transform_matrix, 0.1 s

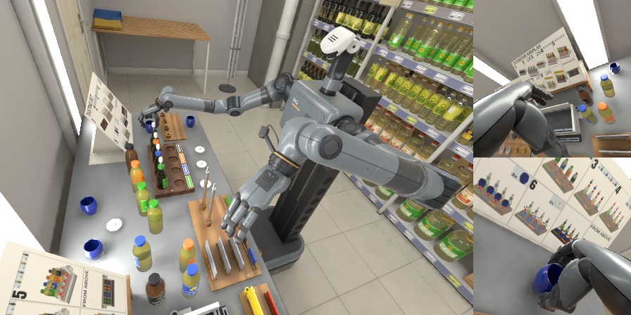R 690 -514 43, 0 -1 -100, 96 -27 1, 49, tips 16 14 123, 26 79 124, 6 79 124, -13 40 62. L 558 377 378, 0 0 -100, -91 -42 0, 96, tips 17 13 122, 29 -106 123, 6 -107 125, -18 -107 121. Base. Camera 769 637 815, -39 -66 -64, -91 37 17
right matrix: 0.271 0.963 0.005 0.690 0.963 -0.271 -0.006 -0.514 -0.005 0.006 -1.000 0.043; gripper: 0.049; thumb: 0.016 0.014 0.123; index: 0.026 0.079 0.124; middle: 0.006 0.079 0.124; ring: -0.013 0.040 0.062
left matrix: 0.418 -0.908 0.001 0.558 -0.908 -0.418 0.000 0.377 0.001 -0.001 -1.000 0.378; gripper: 0.096; thumb: 0.017 0.013 0.122; index: 0.029 -0.106 0.123; middle: 0.006 -0.107 0.125; ring: -0.018 -0.107 0.121
base: 0.000 0.000 0.000

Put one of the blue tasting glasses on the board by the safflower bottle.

right matrix: 0.280 0.960 0.004 0.687 0.960 -0.280 -0.006 -0.513 -0.005 0.006 -1.000 0.047; gripper: 0.034; thumb: 0.017 0.028 0.122; index: 0.025 0.070 0.124; middle: 0.006 0.071 0.123; ring: -0.013 0.040 0.059
